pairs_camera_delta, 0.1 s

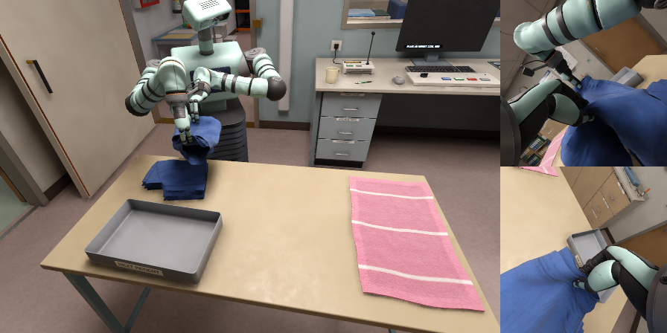R -196 -86 854, 1 63 77, 16 76 -63, 0, tips 12 29 105, 18 41 105, 3 41 105. L -203 -173 1004, 1 100 9, 8 -9 99, 2, tips 13 -29 105, 18 -43 106, 3 -43 106. Base. Camera 653, -5 -80 -60

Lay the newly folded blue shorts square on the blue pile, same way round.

R: position x=+0 y=+0 z=+0 rotation rx=+0.0 ry=+0.0 rz=+0.1 thumb thumb_x=+7 thumb_y=+44 thumb_z=-29 index index_x=-5 index_y=-29 index_z=-20 middle middle_x=+1 middle_y=-14 middle_z=-9 | L: position x=+0 y=+0 z=+0 rotation rx=+0.1 ry=+0.0 rz=+0.1 grip=-2 thumb thumb_x=+7 thumb_y=-45 thumb_z=-30 index index_x=-4 index_y=+30 index_z=-19 middle middle_x=+2 middle_y=+16 middle_z=-10 | base forward=+30 left=+47 turn_left=-1.6
